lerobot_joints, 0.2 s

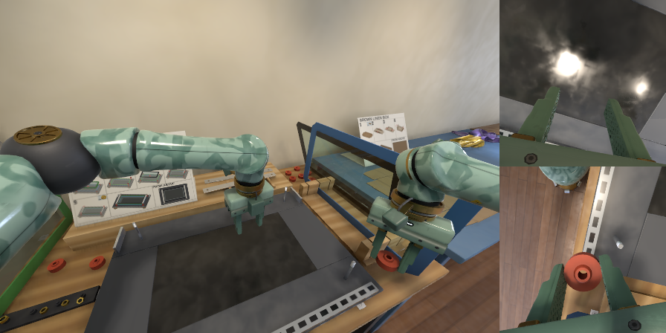R joints 98 67 -79 119 147 -126 -35, 402 -296 198, -16 5 -99, 71 70 -8, 36. L joints 116 10 -104 86 134 -96 129, 502 3 186, 0 1 -100, 45 -90 -1, 50. Torso joints 257. Base. Head 0 30. Camera 191 0 546, 87 0 -50, 0 -100 0
{"right_j1.pos": 98.0, "right_j2.pos": 66.6, "right_j3.pos": -78.7, "right_j4.pos": 119.5, "right_j5.pos": 146.8, "right_j6.pos": -126.0, "right_j7.pos": -35.5, "right_grip.pos": 33, "left_j1.pos": 116.0, "left_j2.pos": 9.7, "left_j3.pos": -104.1, "left_j4.pos": 86.3, "left_j5.pos": 134.4, "left_j6.pos": -96.0, "left_j7.pos": 129.0, "left_grip.pos": 45, "t1.pos": 256.6, "forward.pos": 0.0, "left.pos": 0.0, "turn_left.pos": 0.0, "pan.pos": 0.1, "tilt.pos": 30.0}

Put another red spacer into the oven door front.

{"right_j1.pos": 93.5, "right_j2.pos": 61.8, "right_j3.pos": -76.3, "right_j4.pos": 113.9, "right_j5.pos": 144.1, "right_j6.pos": -120.9, "right_j7.pos": -41.8, "right_grip.pos": 29, "left_j1.pos": 116.0, "left_j2.pos": 9.7, "left_j3.pos": -104.1, "left_j4.pos": 86.4, "left_j5.pos": 134.4, "left_j6.pos": -96.0, "left_j7.pos": 129.1, "left_grip.pos": 45, "t1.pos": 256.5, "forward.pos": 0.2, "left.pos": -0.1, "turn_left.pos": 0.0, "pan.pos": 0.1, "tilt.pos": 30.0}
